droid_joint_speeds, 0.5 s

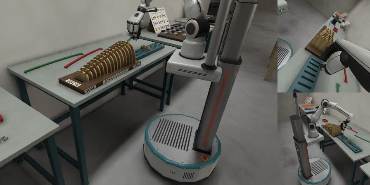R joints 34 28 97 10 89 -153, 529 -180 974, -1 1 -100, 23 97 1, 19, tips 21 46 177, 34 86 178, 9 87 178, -14 58 94, -31 56 84. Torso joints 553. Base. Camera -23 1271 1381, 28 -81 -51, -93 -36 6

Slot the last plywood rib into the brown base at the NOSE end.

[0.34, 0.37, -0.38, -0.22, 0.20, -0.32, 0.86, 0.000, 0.000, 0.000, 0.000, 0.000, 0.000, 0.000, 0.000, 0.000, 0.000, 0.000, 0.000, 0.000, 0.000, 0.000, 0.000, 0.000, 0.000, 0.000]
